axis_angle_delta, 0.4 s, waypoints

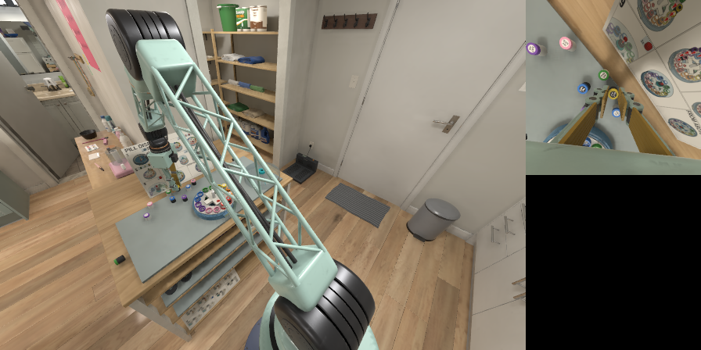R 912 -11 67, 1 0 -100, 70 -71 0, 25. Base. Camera 41 150 746, 55 -54 -64, -70 -71 0

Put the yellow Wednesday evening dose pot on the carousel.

position: -4.8 -4.8 4.5; rotation: -0.21 0.42 -0.88 0.6; gripper: 2.0
base: 0.0 0.0 0.0
